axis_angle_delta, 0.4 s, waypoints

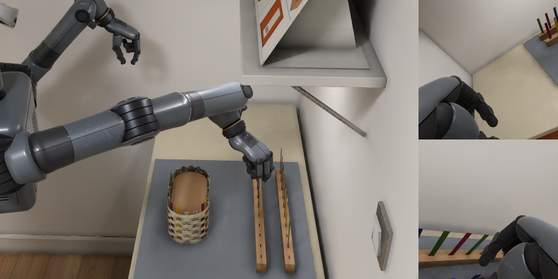R 693 -20 145, 7 -2 -100, 65 -76 6, 6, tips 17 31 123, 25 62 125, 6 44 75, -13 40 67. L 385 469 281, 0 0 -100, -100 0 0, 5, tips 17 -32 124, 25 -61 125, 6 -44 75, -13 -40 67. Base. Camera 332 -1339 1134, 14 83 -54, 99 -17 0

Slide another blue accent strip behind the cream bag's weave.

right position: 0.1 0.0 -1.7; rotation: -0.03 -1.00 0.08 0.2; gripper: 0.0; thumb: 0.0 0.4 0.0; index: 0.0 -0.6 0.0; middle: 0.0 -0.1 0.0; ring: 0.0 0.0 0.1
left position: 0.0 0.0 0.0; gripper: 0.4; thumb: 0.0 0.0 0.0; index: 0.0 0.0 0.0; middle: 0.0 0.0 0.0; ring: 0.0 0.0 0.0
base: 0.0 0.0 0.0
